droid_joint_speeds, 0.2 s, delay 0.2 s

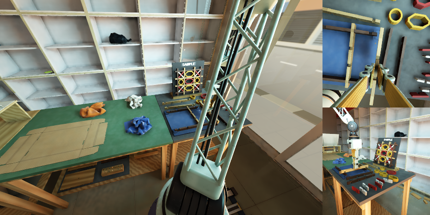R joints 74 28 116 -1 35 -39, 207 -641 99, -1 -2 -100, -56 -83 2, 11. Torso joints 28. Base. Camera 37 145 651, 52 -59 -61, -75 -66 0

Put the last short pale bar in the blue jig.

[-0.32, -0.12, 0.25, 0.00, -0.12, 0.32, 1.00, 0.000, 0.000, 0.000, 0.00]
